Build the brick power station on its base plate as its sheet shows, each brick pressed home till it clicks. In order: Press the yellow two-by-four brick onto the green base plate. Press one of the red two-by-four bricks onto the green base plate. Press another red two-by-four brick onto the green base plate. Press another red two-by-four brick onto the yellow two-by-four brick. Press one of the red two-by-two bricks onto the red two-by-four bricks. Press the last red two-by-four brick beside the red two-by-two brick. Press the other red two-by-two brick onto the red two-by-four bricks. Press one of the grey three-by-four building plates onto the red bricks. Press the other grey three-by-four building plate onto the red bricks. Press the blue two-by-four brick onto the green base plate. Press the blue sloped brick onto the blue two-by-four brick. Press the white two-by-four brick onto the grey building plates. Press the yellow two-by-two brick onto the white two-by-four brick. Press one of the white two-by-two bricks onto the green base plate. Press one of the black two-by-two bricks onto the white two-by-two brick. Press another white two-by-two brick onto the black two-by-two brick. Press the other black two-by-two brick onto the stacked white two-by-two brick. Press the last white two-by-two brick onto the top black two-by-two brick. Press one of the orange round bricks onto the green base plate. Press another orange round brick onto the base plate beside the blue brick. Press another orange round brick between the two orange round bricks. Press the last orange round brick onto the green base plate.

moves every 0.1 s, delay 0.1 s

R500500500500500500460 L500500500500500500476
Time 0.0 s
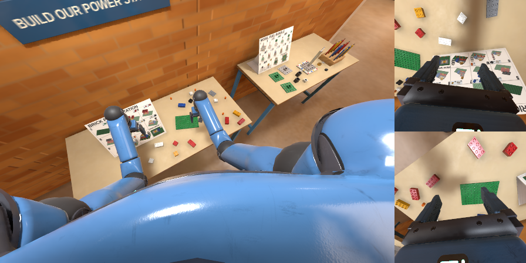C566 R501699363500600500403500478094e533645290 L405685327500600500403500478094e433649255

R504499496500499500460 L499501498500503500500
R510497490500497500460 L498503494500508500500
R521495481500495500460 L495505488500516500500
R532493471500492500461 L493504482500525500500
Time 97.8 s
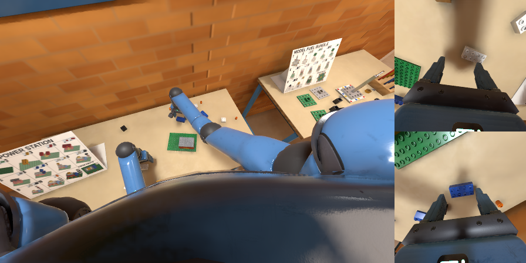C566 R468701370500600500403500525070e513630305 L418699287501600501401501485070e451652215

L488506494499507501500
L495503498500503501500
L499501499500501501500
hold
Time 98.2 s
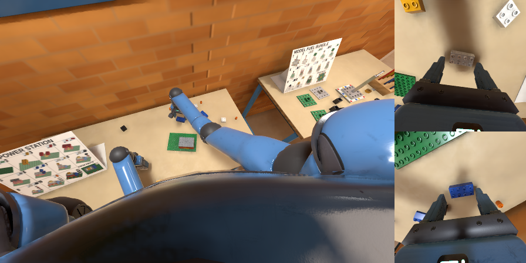C566 R468702370500600500403500525070e513630305 L414701285501600500400501495070e452652215

L500500500
R500501500
R498506500
R497511501
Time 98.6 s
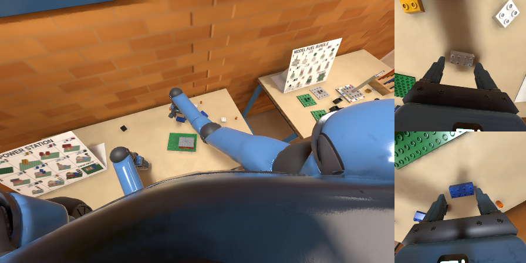C566 R468702370500600500403500525070e513630305 L414702284500600500400500495070e451652215

R498512501
R499510500
R500507499
R500503500501500500460
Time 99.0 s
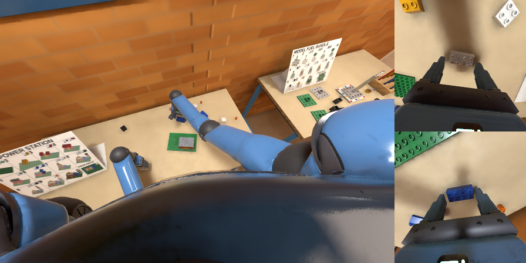C566 R467707370500600500403500525070e512627307 L414702284500600500400500495070e452652215

R500501500500500500460
R500500500500500500460
hold
hold
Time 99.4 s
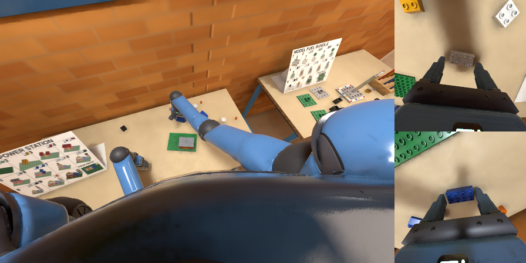C566 R467708370500600500403500525065e512627307 L414702284500600500400500495070e451652215

R500500500500500500460
R500499500500500500490
R500492500500500500490
R500485499500501500490
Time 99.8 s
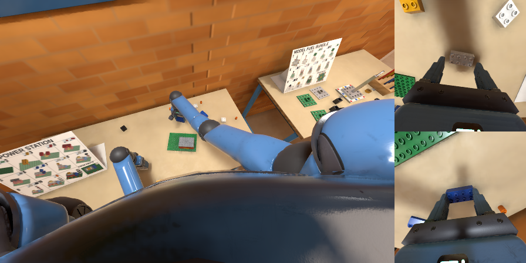C566 R467707370500600500403500525057e512628306 L414702284500600500400500495070e451652215

R500481493500506500500
R499480484500512500500
R497479473500522500500
R496479463499530499500
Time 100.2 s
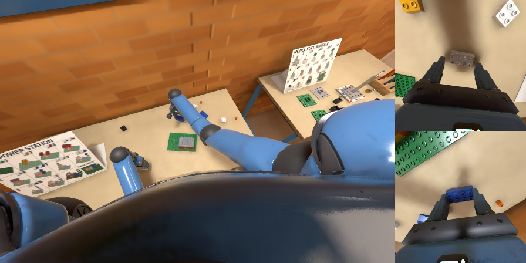C566 R467700367499600501406499534057e514632302 L414702284500600500400500495070e451652215

R496480459499534499500
R496483458499535500500
R496489458499535500500
R496495459499535500500
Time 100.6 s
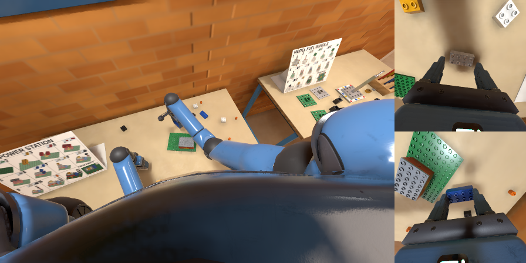C566 R465691350500600501433499574057e518641290 L414702285500600500400500495070e451652215

R496500459500535500500
R496504460500533500500
R497505465499528500500
R498504473499523500500
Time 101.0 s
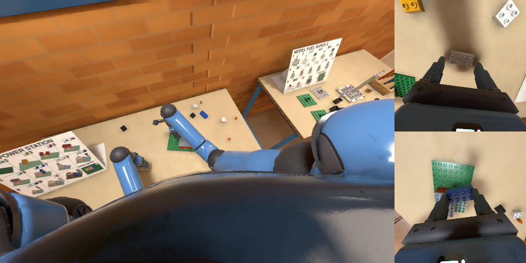C566 R464690332500600501480499598057e522646279 L414702284500600500400500495070e451652215

R498503483500515500500
R499504491500508500500
R500513496
R500522499
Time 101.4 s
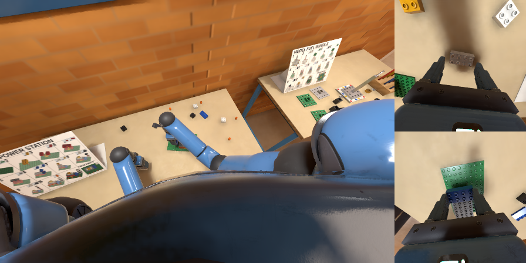C566 R463692324500600500504500600057e524648274 L414702285500600500400500495070e451652215

R500522500
R500518500
R500512500
R500508500500501500500
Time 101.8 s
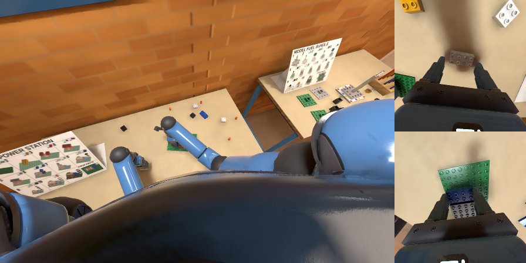C566 R463702323500600500505500600057e525648273 L414702284500600500400500495070e451652215

R500505500
R500503500
R500502500
hold
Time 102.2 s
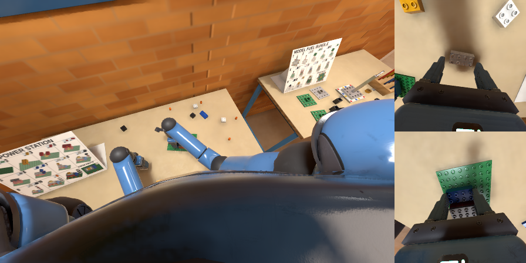C566 R463704323500600500506500600057e525648273 L414702284500600500400500495070e451652215

hold
R500500500
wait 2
R502499500
R503500500500499500500
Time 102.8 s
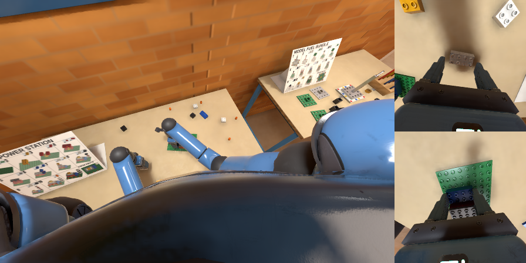C566 R463704323500600500506500600057e525648273 L414702284500600500400500495070e451652215

R503500500
R501501500
hold
R500502500
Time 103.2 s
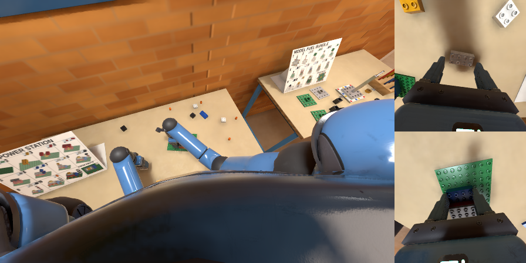C566 R464705323500600500505500600057e526649273 L414702284500600500400500495070e451652215

hold
R500502500
R500505500
R500509500
